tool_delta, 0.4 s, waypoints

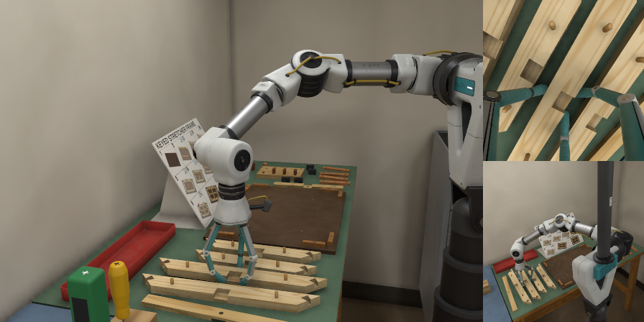R -28 540 912, 0 100 0, -28 0 -96, 47, tips 0 -36 199, 22 15 198, -22 16 198. Base. Camera 556, -1 27 96, 100 2 0

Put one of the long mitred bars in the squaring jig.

R500500452500500500485t500515497i500489499m500490499 B500500500
